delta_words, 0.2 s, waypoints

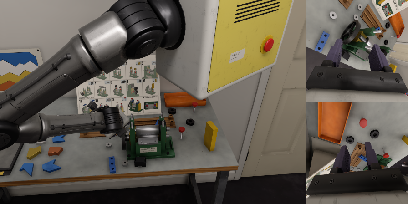R 187 636 1101, 0 100 0, 63 0 -78, 35. L -133 638 754, 3 72 69, 76 -47 45, 60. Base. Camera 830, 0 57 82, 100 1 0

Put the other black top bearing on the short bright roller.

R right 11 down 6 away 19 cw 4 L right 32 down 2 near 4 tipaway 7 cw 12 tipleft 13 B500501500
